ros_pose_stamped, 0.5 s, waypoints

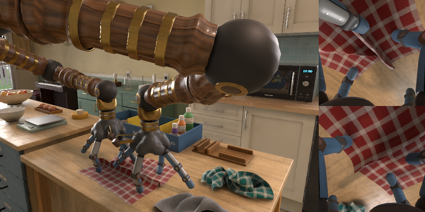R 475 -294 18, 1 0 -100, 98 17 1, 107, tips 0 -64 179, 146 0 157, 0 63 179, -146 0 158. L 476 -84 18, 1 0 -100, -98 -17 -1, 107, tips 0 65 178, 140 0 163, 0 -62 178, -144 0 159. Base. Camera -69 -758 437, 77 60 -23, 62 -79 0
right_pose: {position: {x: 0.4745, y: -0.2940, z: 0.0179}, orientation: {x: 0.643, y: 0.766, z: 0.003, w: 0.002}}
right_gripper: {position: 0.1072}
right_thumb: {thumb_x: 0.0000, thumb_y: -0.0642, thumb_z: 0.1788}
right_index: {index_x: 0.1462, index_y: -0.0002, index_z: 0.1574}
right_middle: {middle_x: -0.0002, middle_y: 0.0625, middle_z: 0.1785}
right_ring: {ring_x: -0.1456, ring_y: -0.0003, ring_z: 0.1576}
left_pose: {position: {x: 0.4764, y: -0.0844, z: 0.0175}, orientation: {x: -0.766, y: 0.643, z: -0.004, w: 0.002}}
left_gripper: {position: 0.1074}
left_thumb: {thumb_x: 0.0000, thumb_y: 0.0647, thumb_z: 0.1784}
left_index: {index_x: 0.1397, index_y: 0.0001, index_z: 0.1631}
left_middle: {middle_x: -0.0002, middle_y: -0.0623, middle_z: 0.1783}
left_ring: {ring_x: -0.1437, ring_y: -0.0002, ring_z: 0.1595}
base: {forward: 0.0000, left: 0.0000, turn_left: 0.000}

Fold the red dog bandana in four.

right_pose: {position: {x: 0.4747, y: -0.2943, z: 0.0161}, orientation: {x: 0.642, y: 0.766, z: 0.001, w: 0.000}}
right_gripper: {position: 0.1926}
right_thumb: {thumb_x: 0.0000, thumb_y: -0.1053, thumb_z: 0.1758}
right_index: {index_x: 0.1465, index_y: -0.0002, index_z: 0.1575}
right_middle: {middle_x: -0.0002, middle_y: 0.1085, middle_z: 0.1743}
right_ring: {ring_x: -0.1448, ring_y: -0.0003, ring_z: 0.1583}
left_pose: {position: {x: 0.4760, y: -0.0843, z: 0.0155}, orientation: {x: -0.766, y: 0.643, z: -0.001, w: 0.000}}
left_thumb: {thumb_x: 0.0000, thumb_y: 0.0640, thumb_z: 0.1788}
left_index: {index_x: 0.1442, index_y: 0.0001, index_z: 0.1589}
left_middle: {middle_x: -0.0002, middle_y: -0.0623, middle_z: 0.1788}
left_ring: {ring_x: -0.1438, ring_y: -0.0002, ring_z: 0.1594}
base: {forward: 0.0000, left: -0.0001, turn_left: 0.000}
